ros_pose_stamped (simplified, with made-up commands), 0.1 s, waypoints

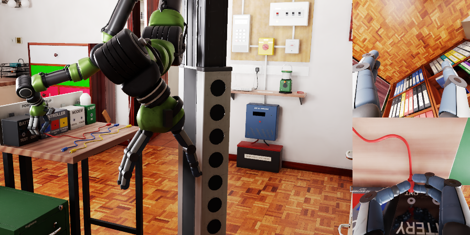R 489 -382 842, -2 -2 -100, 66 75 -3, 3, tips 0 -10 127, 12 10 131, -12 10 131. L 316 716 1007, 0 0 -100, -100 0 0, 126, tips 0 75 145, 12 -74 147, -12 -74 147. Base. Camera 550 1373 1261, -37 -91 -20, -93 37 1
right_pose: {position: {x: 0.4893, y: -0.3817, z: 0.8422}, orientation: {x: -0.352, y: -0.936, z: 0.016, w: 0.007}}
right_gripper: {position: 0.0032}
right_thumb: {thumb_x: 0.0000, thumb_y: -0.0099, thumb_z: 0.1266}
right_index: {index_x: 0.0115, index_y: 0.0104, index_z: 0.1311}
right_middle: {middle_x: -0.0115, middle_y: 0.0103, middle_z: 0.1305}
left_pose: {position: {x: 0.3156, y: 0.7159, z: 1.0069}, orientation: {x: 0.707, y: -0.707, z: 0.000, w: 0.001}}
left_gripper: {position: 0.1261}
left_thumb: {thumb_x: 0.0000, thumb_y: 0.0752, thumb_z: 0.1454}
left_index: {index_x: 0.0115, index_y: -0.0741, index_z: 0.1465}
left_middle: {middle_x: -0.0115, middle_y: -0.0741, middle_z: 0.1465}
base: {forward: 0.0000, left: 0.0000, turn_left: 0.000}

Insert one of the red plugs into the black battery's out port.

right_pose: {position: {x: 0.4948, y: -0.3861, z: 0.8438}, orientation: {x: -0.352, y: -0.936, z: 0.023, w: -0.012}}
right_gripper: {position: 0.0000}
right_thumb: {thumb_x: 0.0000, thumb_y: -0.0009, thumb_z: 0.1224}
right_index: {index_x: 0.0115, index_y: -0.0023, index_z: 0.1230}
right_middle: {middle_x: -0.0115, middle_y: -0.0006, middle_z: 0.1235}
left_pose: {position: {x: 0.3159, y: 0.7155, z: 1.0070}, orientation: {x: 0.707, y: -0.707, z: 0.000, w: 0.001}}
base: {forward: 0.0002, left: 0.0004, turn_left: 0.000}
